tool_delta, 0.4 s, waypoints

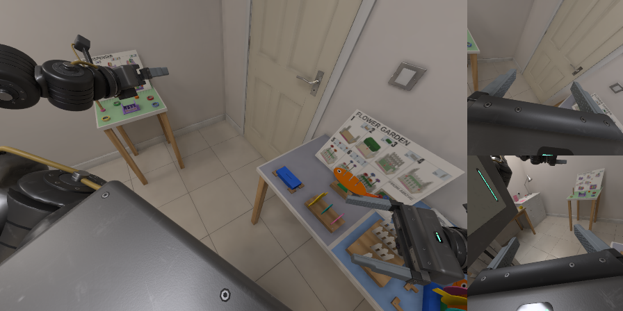R 238 343 118, -92 20 33, 34 3 94, 110. L -250 228 515, 36 29 89, 91 -33 -26, 110. Camera 742, 0 75 66, 100 0 0

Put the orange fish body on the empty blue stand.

R503508514505500499500 L502478481505502498500
